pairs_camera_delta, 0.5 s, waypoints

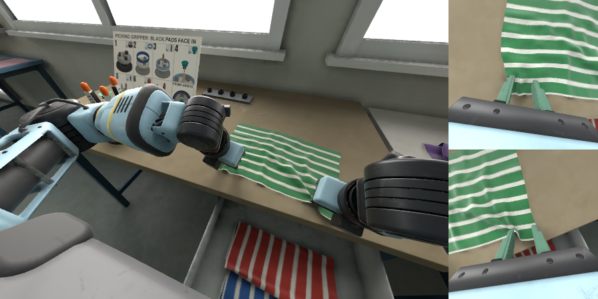R 239 128 339, 24 37 90, 85 38 -38, 35. L 11 34 440, 24 37 90, 85 38 -38, 35. Base. Head 20 45. Camera 1160, 0 -71 -71

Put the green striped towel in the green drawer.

R: position x=+13 y=+3 z=-11 grip=+9 | L: position x=-14 y=-9 z=+1 grip=+9
